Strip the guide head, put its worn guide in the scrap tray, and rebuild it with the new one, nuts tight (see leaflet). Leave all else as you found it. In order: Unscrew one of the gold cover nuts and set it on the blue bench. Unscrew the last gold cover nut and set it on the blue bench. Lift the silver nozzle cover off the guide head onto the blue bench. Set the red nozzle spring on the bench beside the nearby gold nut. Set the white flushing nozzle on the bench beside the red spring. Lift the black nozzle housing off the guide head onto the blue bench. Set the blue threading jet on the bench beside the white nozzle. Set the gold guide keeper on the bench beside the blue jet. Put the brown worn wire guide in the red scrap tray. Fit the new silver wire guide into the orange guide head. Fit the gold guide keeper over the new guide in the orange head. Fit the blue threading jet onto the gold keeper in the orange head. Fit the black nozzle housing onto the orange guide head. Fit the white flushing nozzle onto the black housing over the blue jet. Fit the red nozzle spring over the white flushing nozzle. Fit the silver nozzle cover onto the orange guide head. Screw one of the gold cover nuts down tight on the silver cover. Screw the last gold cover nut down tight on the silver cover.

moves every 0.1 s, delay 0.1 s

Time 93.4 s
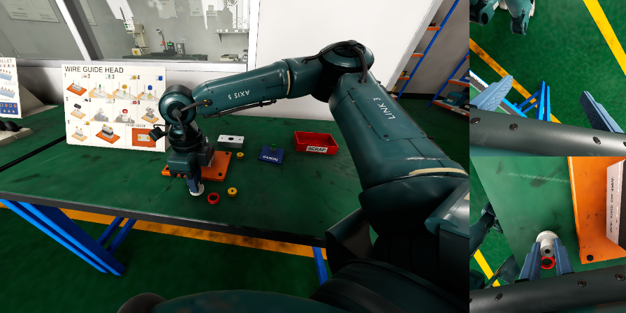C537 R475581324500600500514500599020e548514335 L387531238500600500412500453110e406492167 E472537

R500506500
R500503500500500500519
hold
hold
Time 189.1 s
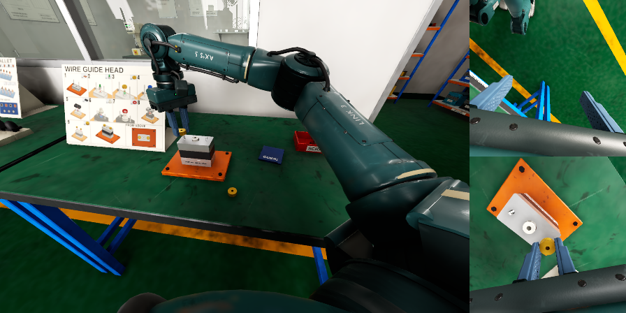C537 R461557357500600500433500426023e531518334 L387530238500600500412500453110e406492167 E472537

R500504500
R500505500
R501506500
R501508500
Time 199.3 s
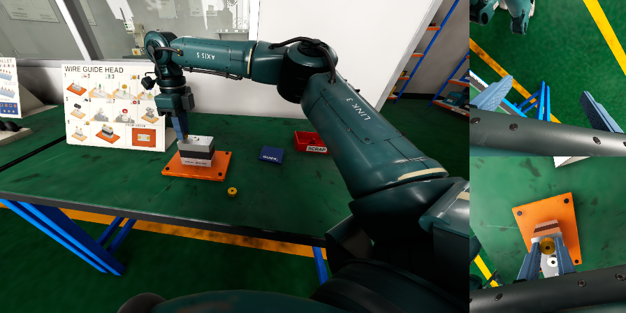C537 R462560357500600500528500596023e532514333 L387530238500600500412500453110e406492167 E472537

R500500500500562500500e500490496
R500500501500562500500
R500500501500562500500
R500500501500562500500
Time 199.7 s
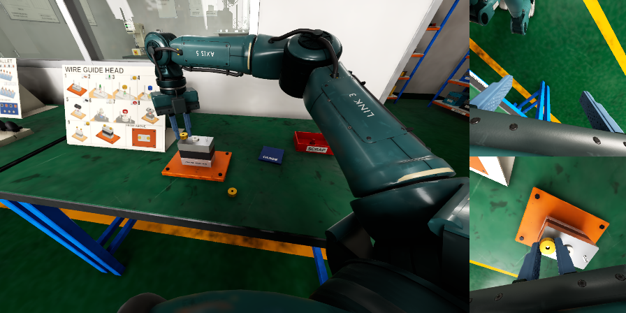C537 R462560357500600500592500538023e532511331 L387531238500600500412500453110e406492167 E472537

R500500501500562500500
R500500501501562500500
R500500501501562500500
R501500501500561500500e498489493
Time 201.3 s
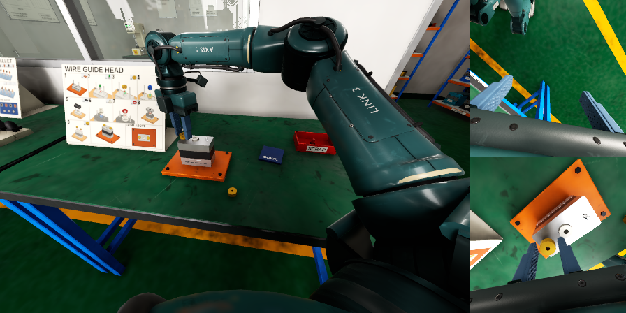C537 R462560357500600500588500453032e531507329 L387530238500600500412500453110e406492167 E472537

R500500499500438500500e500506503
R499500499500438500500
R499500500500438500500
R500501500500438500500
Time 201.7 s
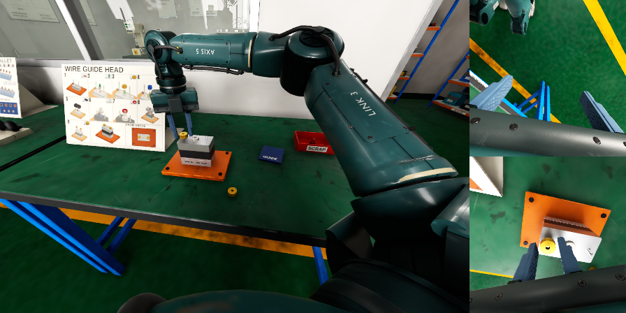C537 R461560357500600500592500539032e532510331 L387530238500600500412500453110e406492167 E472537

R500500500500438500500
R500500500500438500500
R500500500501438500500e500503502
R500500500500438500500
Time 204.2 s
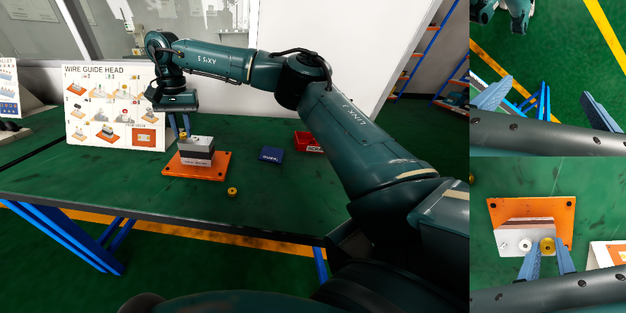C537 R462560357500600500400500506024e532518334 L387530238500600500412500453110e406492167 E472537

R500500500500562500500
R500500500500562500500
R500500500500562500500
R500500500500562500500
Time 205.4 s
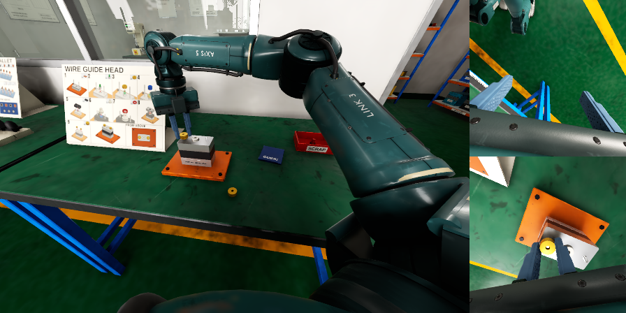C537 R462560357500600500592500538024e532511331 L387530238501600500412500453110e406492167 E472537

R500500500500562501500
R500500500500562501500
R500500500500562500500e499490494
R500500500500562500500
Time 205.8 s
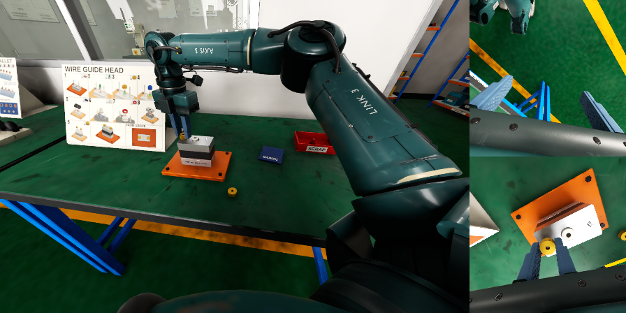C537 R462560357500600500592500462024e532508330 L387531238500600500412500453110e406492167 E472537

R500500501500562501500
R500500501500558501510
R500500501500537500508
R500499500500514500500
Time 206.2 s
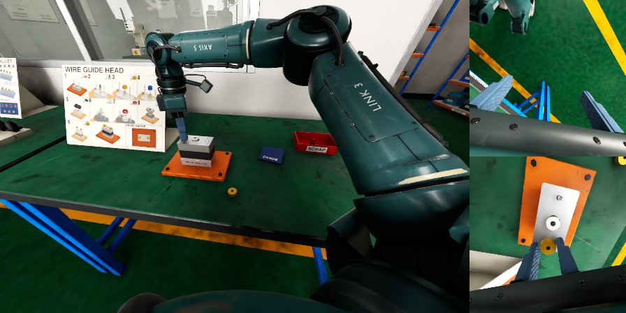C537 R462560357500600500522500403032e531504328 L387531238500600500412500453110e406492167 E472537

hold
R500500500500496500500
R500501500500475500500
R500501500500452500500
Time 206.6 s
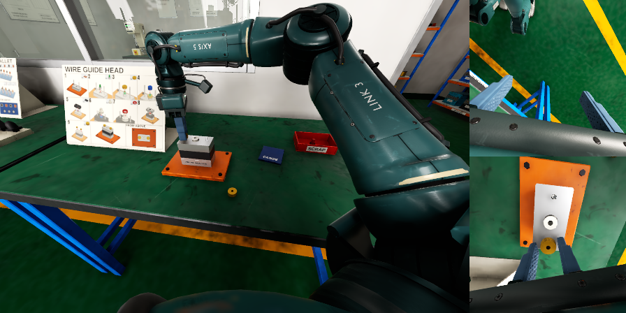C537 R462560357500600500523500403032e531504327 L387531238500600500412500453110e406492167 E472537

R500500500500440500500
R500500500501439500500
R500500500501439500500e501505503
R500500500500438500500
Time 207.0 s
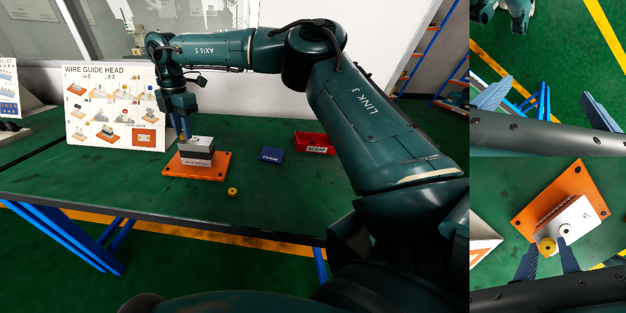C537 R462560357500600500588500452032e532507330 L387531238500600500412500453110e406492167 E472537

R500500500500438500500
R500500500500438500500
R500500500500438500500
R500500500500438500500
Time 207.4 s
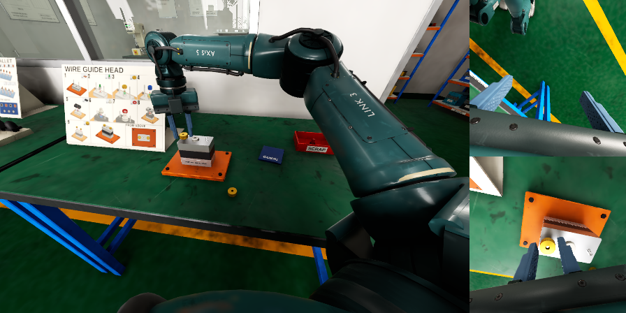C537 R462560357500600500592500539032e532510331 L387530238500600500412500453110e406492167 E472537

R500500500500438500500
R500500500500439500500e500505502
R500500500500439500500
R500500500501438500500
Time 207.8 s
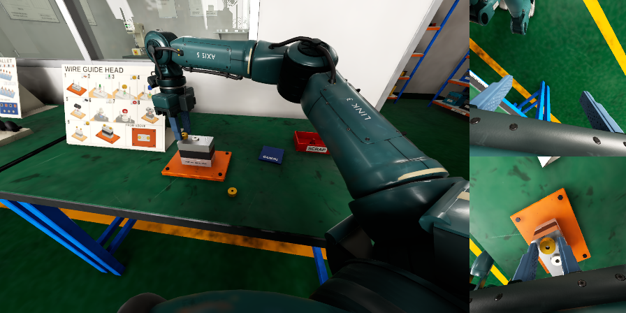C537 R462560357500600500527500596032e532514333 L387530238500600500412500453110e406492167 E472537

R500500500500438500500
R500500500500438500500
R499501499500438500500e500504501
R500500499500438500500
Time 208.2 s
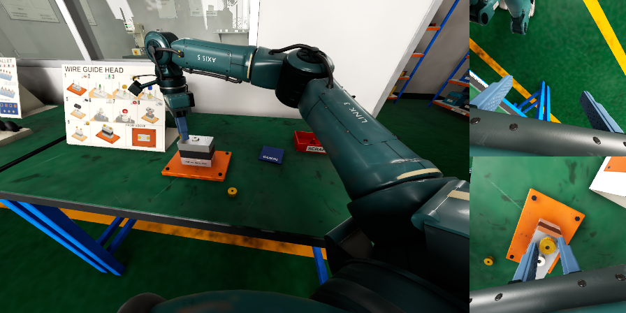C537 R462560357500600500442500581032e532516334 L387530238500600500412500453110e406492167 E472537

R500499500500438500500
R500500500500438500500
R500501500500438500500
R500500500500438500500
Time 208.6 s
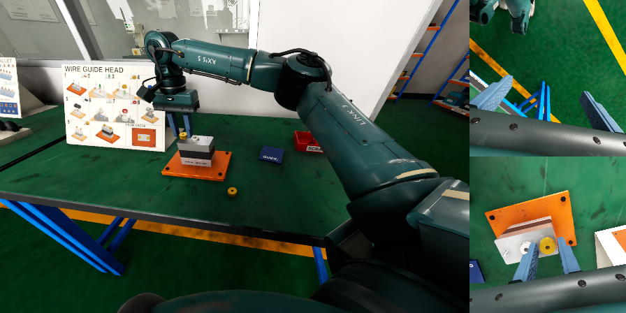C537 R462560357500600500400500505032e532518334 L387530238500600500412500453110e406492167 E472537

R500500500500438500500e498502501
R499500500500443500468
R499500500500463500500
R500500500
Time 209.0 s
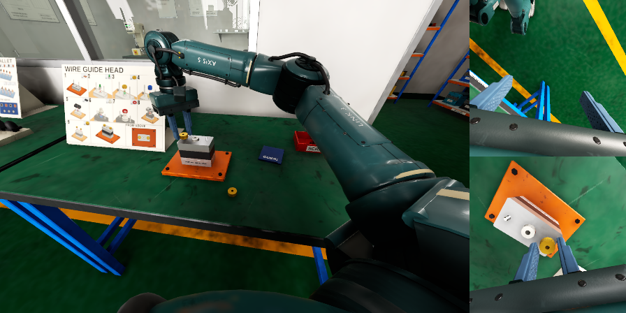C537 R462560357500600500429500429026e532520335 L387530238500600500412500453110e406492167 E472537

hold
hold
hold
R500500499500525500500
R500500499500550500500
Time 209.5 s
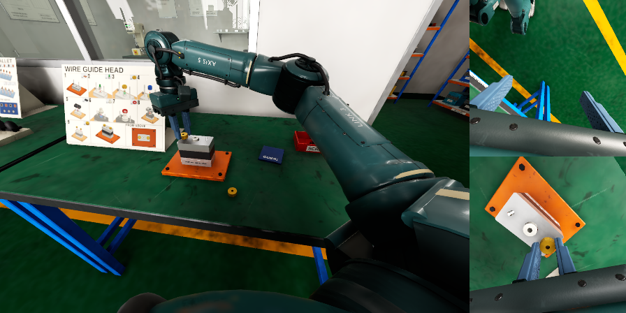C537 R462560357500600500431500428024e532520335 L387530238500600500412500453110e406492167 E472537

R500500499500560500500
R500500499500561500500
R500500499500562500500e501493498
R500500499500563500500
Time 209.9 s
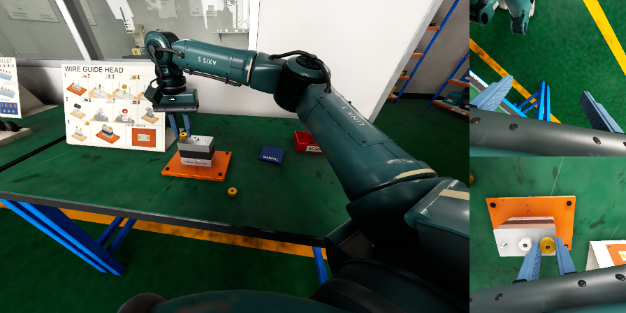C537 R462560357500600500400500506024e532519335 L387530238500600500412500453110e406492167 E472537

R500500499500562500500
R500500500500562500500
R500500500500562500500
R500500500500562500500e499492497
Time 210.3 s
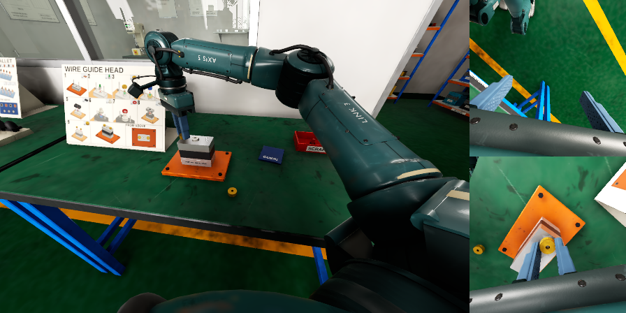C537 R462560357500600500443500582024e532517334 L387530238500600500412500453110e406492167 E472537

R500500500500562500500
R500500500500562500500
R500500500500562500500
R500500500500562500500
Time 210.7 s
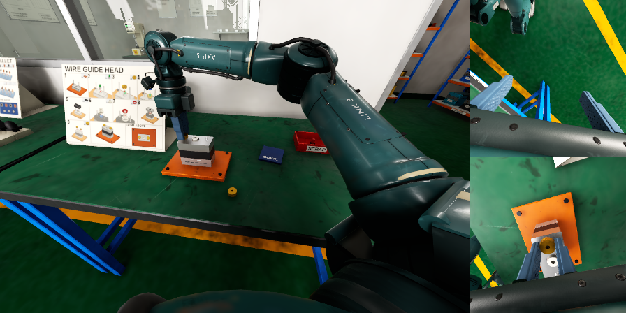C537 R462560357500600500528500596024e532514333 L387530238500600500412500453110e406492167 E472537

R500500500500562501500
R500500501500562501500e500491496
R500500501500562500500
R500500501500562500500
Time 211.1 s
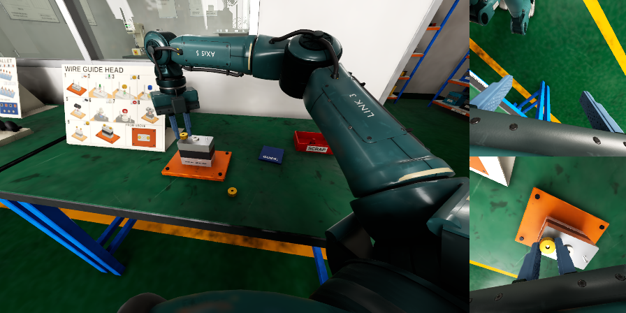C537 R462560357500600500588500548024e532511332 L387530238500600500412500453110e406492167 E472537

R500500501500562500500
R500500501500562500500
R500500501500562500500
R501500501500562500500e499489494
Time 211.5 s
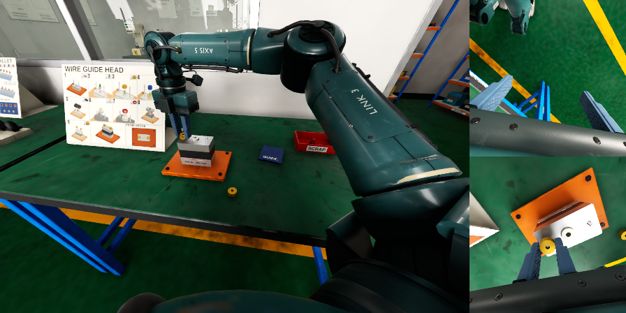C537 R461560357500600500587500452024e531508330 L387530238500600500412500453110e406492167 E472537

R501500501500562500500
R501500501500558500510
R501500501500537500508
R500499501500514500500
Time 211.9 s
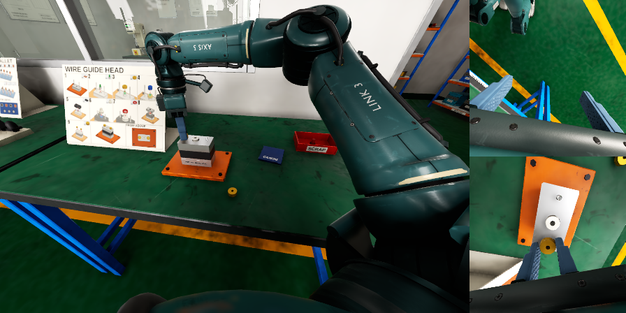C537 R462560357500600500522500402031e531504328 L387531238500600500412500453110e406492167 E472537

hold
R500500500500496500500
R500501500500475500500
R500501500500452500500
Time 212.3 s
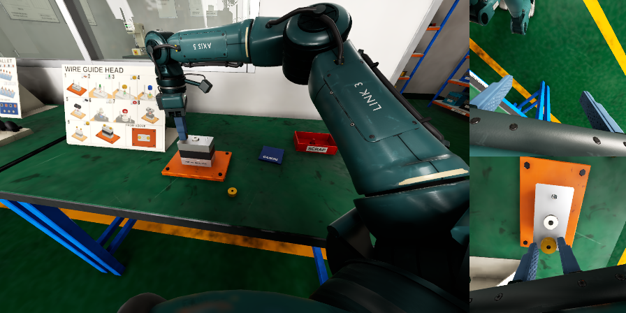C537 R462560357500600500519500402032e531504327 L387531238500600500412500453110e406492167 E472537

R500500500500440500500
R500500499501438500500
R500500500501438500500
R500500500500438500500
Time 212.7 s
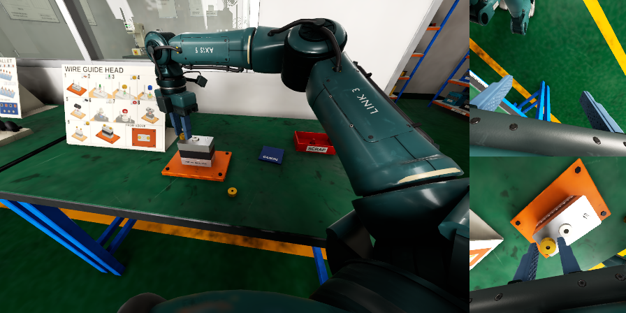C537 R462560357500600500588500453032e532507330 L387530238500600500412500453110e406492167 E472537

R500500500500439500500e500506503
R500500499500438500500
R500500499500438500500
R500500500500438500500
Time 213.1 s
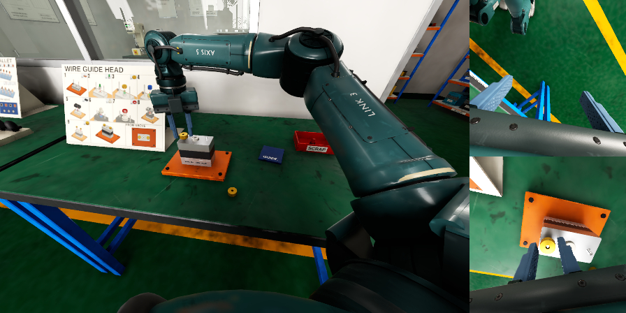C537 R462560357500600500592500539032e532510331 L387530238500600500412500453110e406492167 E472537

R500500501500438500500
R500500500500438500500
R500500500500439500500e500504502
R500500500500439500500
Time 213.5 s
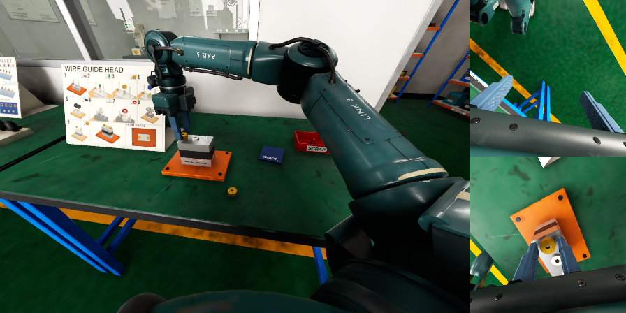C537 R462560357500600500527500596032e532514333 L387530238500600500412500453110e406492167 E472537

R500500500500438500500
R500501500500438500500
R500500500500438500500
R499500499500438500500
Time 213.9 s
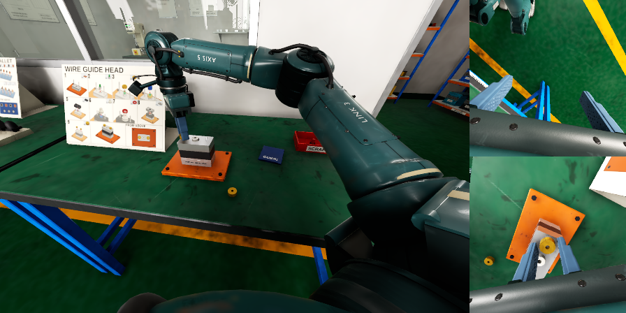C537 R462560357500600500442500581032e532516334 L387530238500600500412500453110e406492167 E472537

R499500499500438500500e500501500
R500500500500438500500
R500499500500438500500
R500501500500438500500
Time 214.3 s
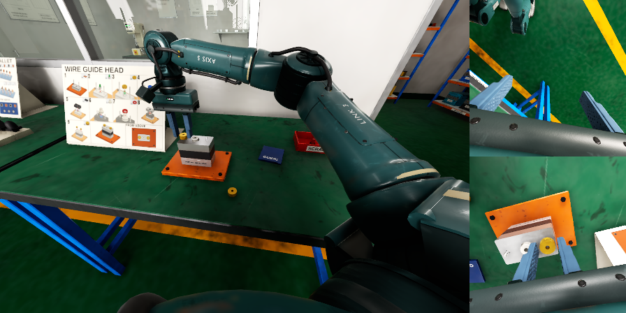C537 R462560357500600500400500505032e532518334 L387530238500600500412500453110e406492167 E472537

R500500500500438500500
R500500500500442500468
R500500500500463500500
hold
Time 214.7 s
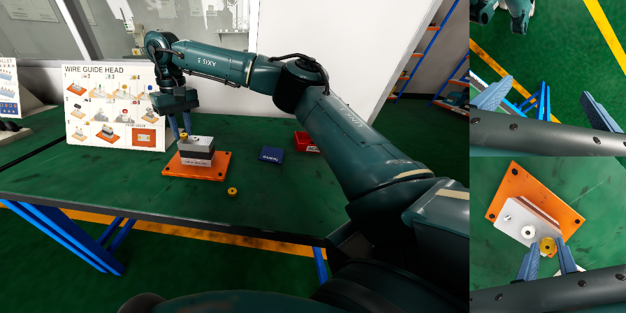C537 R462560357500600500430500429024e532520335 L387530238500600500412500453110e406492167 E472537

R499500500500498500500
hold
hold
R499500500500522500500
R499500500500543500500
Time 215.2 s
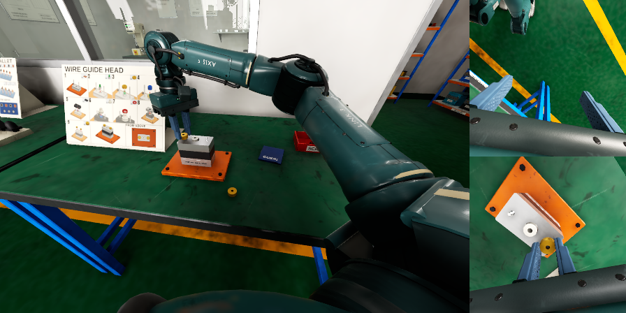C537 R462560357500600500431500427023e532521335 L387530238500600500412500453110e406492167 E472537

R500500500500553500500
R500500500500554500500e501493498
R500500500500554500500
R500500500500554500500
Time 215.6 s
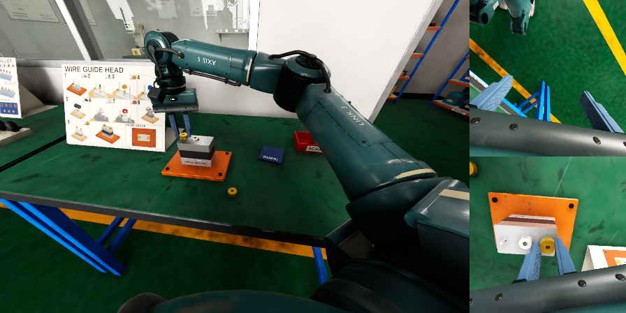C537 R462560357500600500400500494023e532519335 L387530238500600500412500453110e406492167 E472537

R500500500500554500500
R500500500500554500500
R500500500500554500500
R500500500500554500500
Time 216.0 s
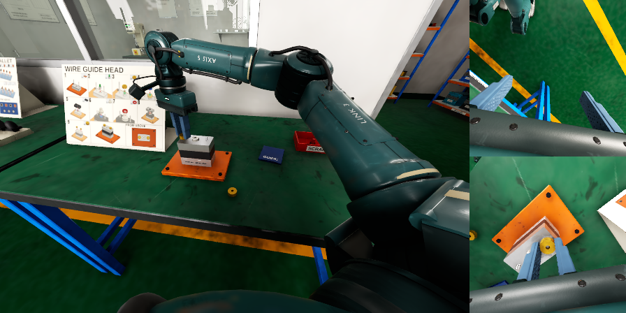C537 R462560357500600500425500566023e532517334 L387530238500600500412500453110e406492167 E472537

R500500500500554500500
R500500500500554500500e500492497
R500500500500553500500
R500500500500554500500
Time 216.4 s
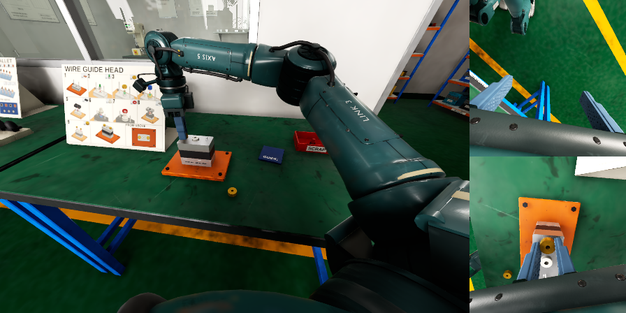C537 R462560357500600500493500600023e532515333 L387530238500600500412500453110e406492167 E472537

R500500500500554500500
R500500500500553500500
R500500500500554500500
R500500500500554500500
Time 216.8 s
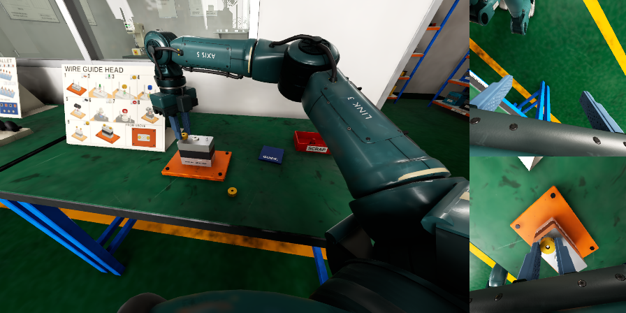C537 R462560357500600500565500576023e532513332 L387530238500600500412500453110e406492167 E472537

R500500500500554500500
R500500500500552500500e499491496
R500500500500543500500
R500500500500533500500
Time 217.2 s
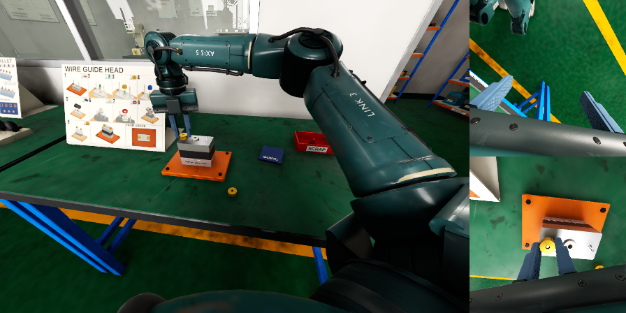C537 R462560357500600500599500511023e532510331 L387530238500600500412500453110e406492167 E472537

R500500500500527500500
R500500500500527500500
R500500500500527500500
R500500500500527500500
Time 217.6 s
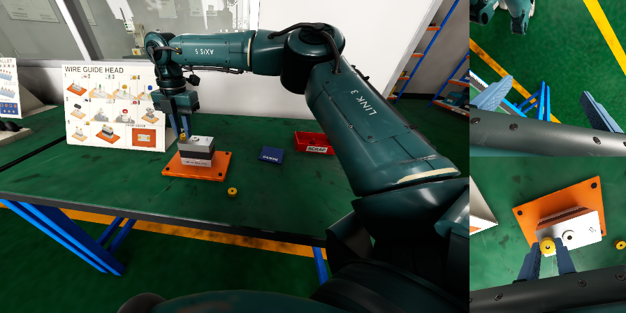C537 R462560357500600500595500470023e532509330 L387531238500600500412500453110e406492167 E472537

R500500501500526500500
R500500501500526500500
R500500501500527500500
R500500501500527500500
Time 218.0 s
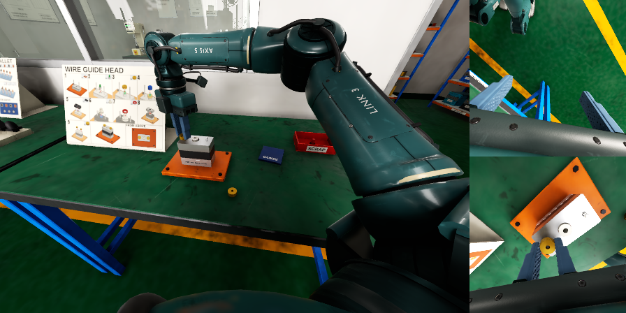C537 R462560357500600500577500437023e531507330 L387531238500600500412500453110e406492167 E472537

R500500501500527500500
R500499500500526500500
R500499500500520500500
R500499500500513501500
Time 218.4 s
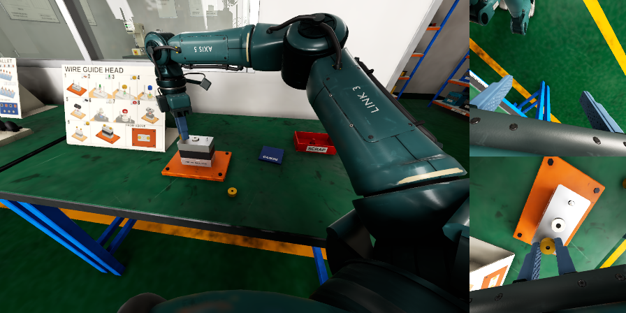C537 R462560357501600500549500413023e531506329 L387531238500600500412500453110e406492167 E472537

R500499501500510501500
R500500500500497500500
R500500500500493499500
hold
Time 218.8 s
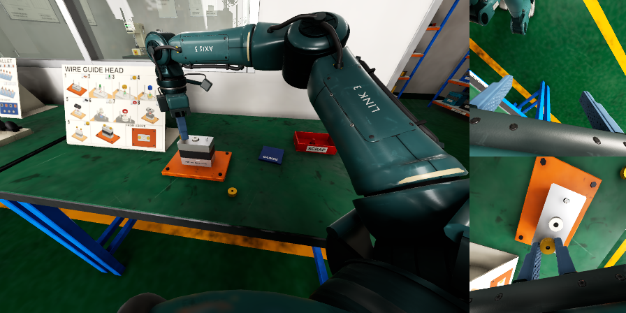C537 R462560357500600500545500411023e531506329 L387531238500600500412500453110e406492167 E472537

hold
hold
R500500500500499500519
hold
hold
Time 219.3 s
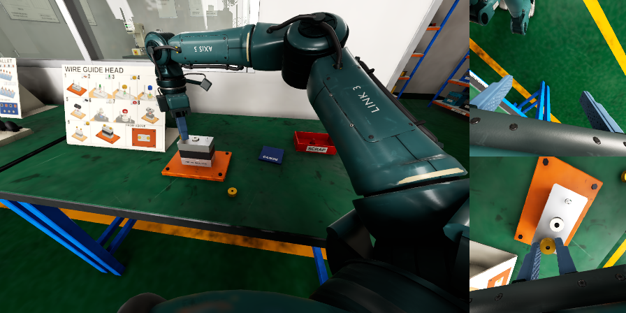C537 R462560357500600500546500411029e531506329 L387531238500600500412500453110e406492167 E472537

hold
hold
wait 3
R500493500
R501486499500499500500
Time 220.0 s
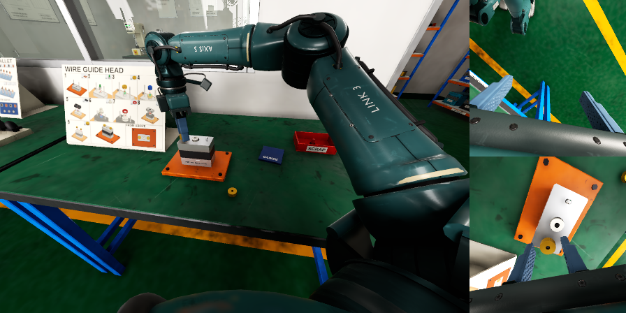C537 R462560357501600500547499412042e531506329 L387531238500600500412500453110e406492167 E472537

R505486495500494500500
R511492490500485500500
R517497485500469500500
R521499481500454500500
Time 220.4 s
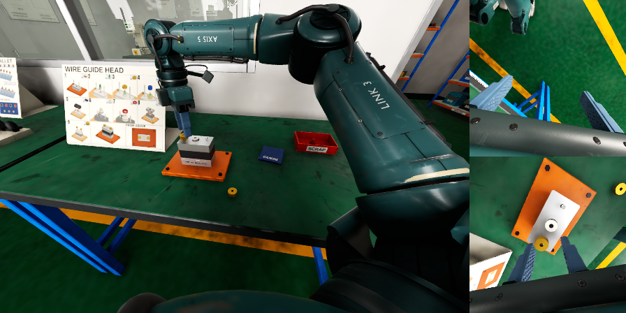C537 R465555354500600500560500420042e534504328 L387531238501600500412500453110e406492167 E472537

R525500477499446500500
R527500475499444500500
R528500474500444500500
R528500474500443500500e532505501
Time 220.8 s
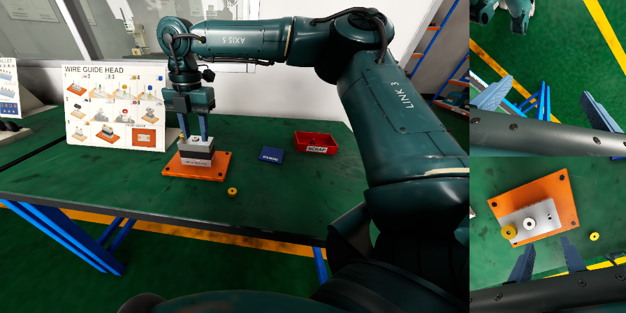C537 R474555346500600500597500475042e547505330 L387531238501600500412500453110e406492167 E472537

R527501476499443500500e529506501
R524503478499444500500e525509502
R521505481499444500500e521512503
R518506483499444500500e518513502
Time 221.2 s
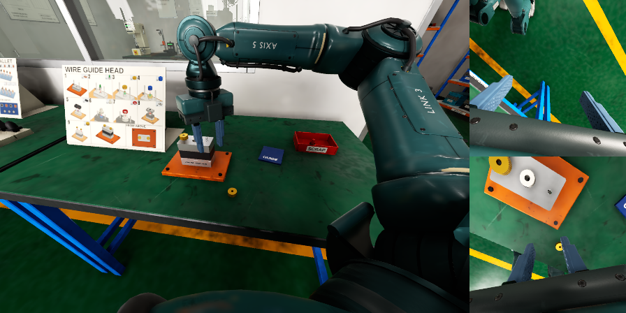C537 R486556335500600501579500562042e560508331 L387531238501600500412500453110e406492167 E472537

R517508484499446500500
R516512484500452500500
R519523483500470500500
R520535482
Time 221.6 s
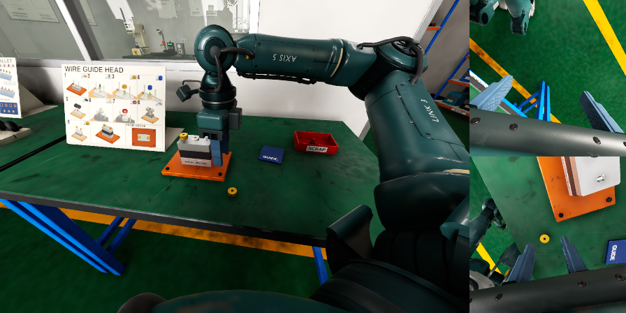C537 R493560328500600501518499598042e567513332 L387530238501600500412500453110e406492167 E472537

R515538487499498500500
R508534493
R503520497
R500507499
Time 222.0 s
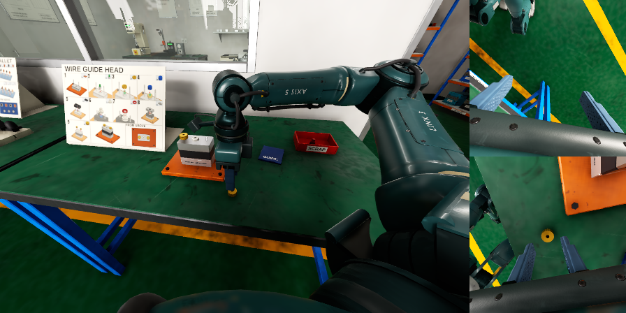C537 R499575324500600500513500599042e573521333 L387530238501600500412500453110e406492167 E472537

hold
hold
R500513500e500502501
R500524500500501500500e499506502
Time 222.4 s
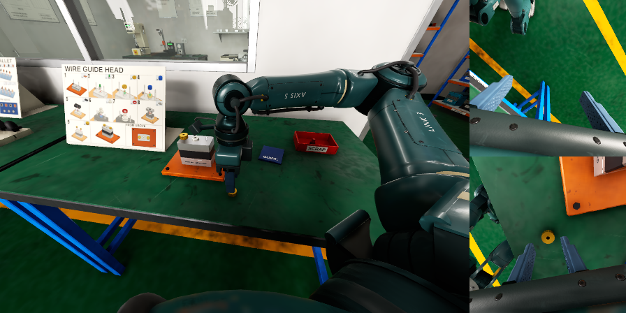C537 R499576324500600500513500599042e573521333 L387530238500600500412500453110e406492167 E472537

R501524500
R501516500
R500508500
R500503500
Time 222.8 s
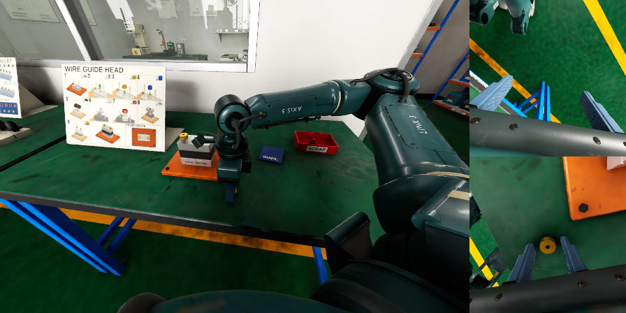C537 R499584324500600500514500599042e573524334 L387530238500600500412500453110e406492167 E472537

hold
R500500500500500500460
R500500500500500500460
R500500500500500500463
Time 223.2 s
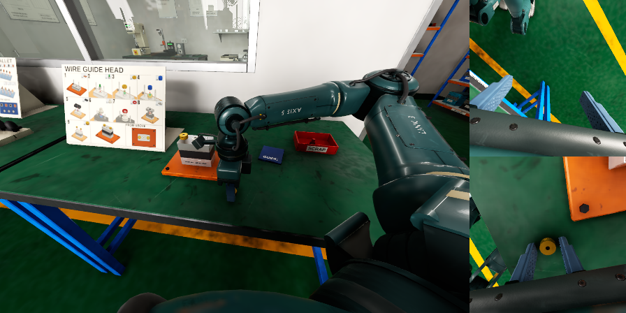C537 R499585324500600500514500599033e573525334 L387530238500600500412500453110e406492167 E472537

hold
hold
hold
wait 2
R499484502
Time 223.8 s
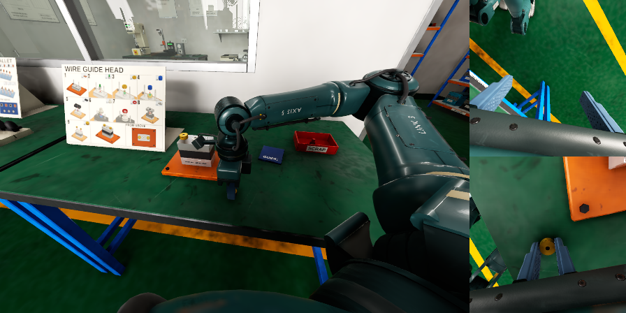C537 R499585324500600500514500599023e573525334 L387530238500600500412500453110e406492167 E472537

R498467504
R494455508
R490454513500498500500
R488460518500489500500e487482498
